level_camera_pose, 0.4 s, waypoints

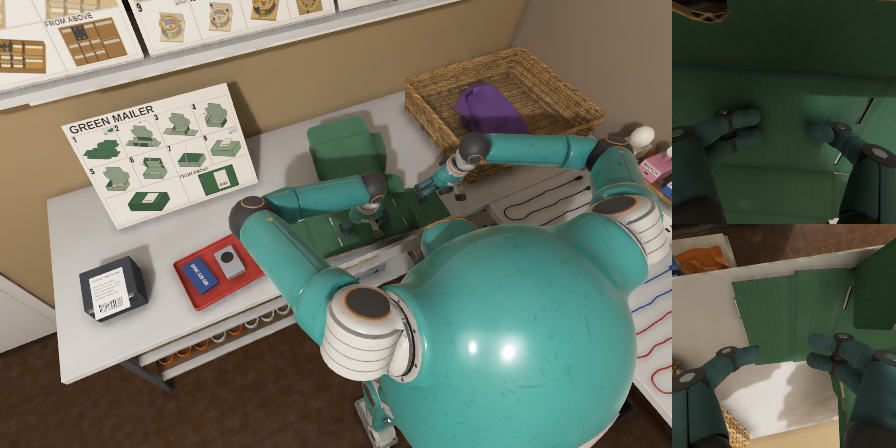R 293 889 705, -20 97 14, -92 -14 -37, 45, tips 0 -32 130, 12 31 131, -12 31 131. L 90 933 618, -2 99 17, -94 4 -35, 45, tips 0 31 129, 12 -31 130, -12 -31 130. Base. Camera 936, 1 83 56, 100 -2 0
R573722426480597514408486463045t500500500i500500500m500500500 L523733405498599517406504465045t500500500i500500500m500500500 B500500500

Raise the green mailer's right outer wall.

R581723430480597514408486463046t500501500 L523737404498599517406504465051t500500503i500491506
